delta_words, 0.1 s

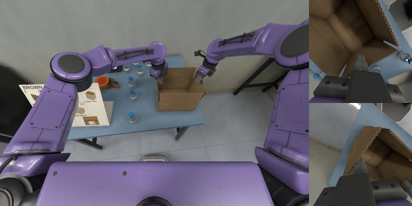R 263 544 468, -12 99 0, -69 -8 -72, 0. L 34 543 459, 12 99 0, -69 8 -72, 0. Base. Head 0 60. Camera 758, 0 87 50, 100 0 0

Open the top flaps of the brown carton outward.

R right 28 down 5 tipleft 4 L left 28 down 4 near 3 tipright 4 B500500500
